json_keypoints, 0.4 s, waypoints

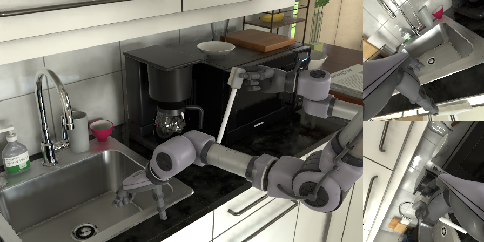R 531 -164 336, 59 81 9, 81 -57 -15, 18, tips 15 23 124, 22 69 125, 5 44 71, -11 41 63, -27 39 56. L 583 220 74, 0 0 -100, -100 0 0, 96, tips 15 12 123, 26 -105 124, 5 -106 125, -16 -106 122, -40 -102 103. Base. Camera 22 852 725, 52 -74 -43, -82 -58 0
{"right": {"points": [461.0, -260.7, 325.2, 516.1, -153.2, 338.5, 546.6, -174.8, 332.9], "thumb": [15.2, 23.3, 124.1], "index": [22.4, 68.6, 125.3], "middle": [5.0, 43.7, 70.8], "ring": [-11.4, 41.0, 62.9], "little": [-27.3, 38.6, 56.3]}, "left": {"points": [582.8, 220.2, 193.7, 524.8, 220.2, 73.7, 640.8, 220.3, 73.7], "thumb": [15.0, 12.0, 123.1], "index": [25.9, -105.4, 124.4], "middle": [5.0, -106.2, 125.3], "ring": [-16.1, -106.3, 121.7], "little": [-39.7, -102.0, 103.2]}, "base": [0.0, 0.0, 0.000]}

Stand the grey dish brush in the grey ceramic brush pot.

{"right": {"points": [460.7, -252.7, 326.6, 525.1, -152.3, 344.1, 543.4, -166.1, 340.4], "thumb": [15.1, 27.9, 123.5], "index": [22.4, 65.3, 125.4], "middle": [5.0, 43.7, 70.0], "ring": [-11.5, 40.9, 62.1], "little": [-27.3, 38.6, 56.4]}, "left": {"points": [582.9, 220.0, 193.8, 525.0, 219.9, 73.8, 641.0, 220.0, 73.9]}, "base": [-0.1, 0.0, 0.000]}
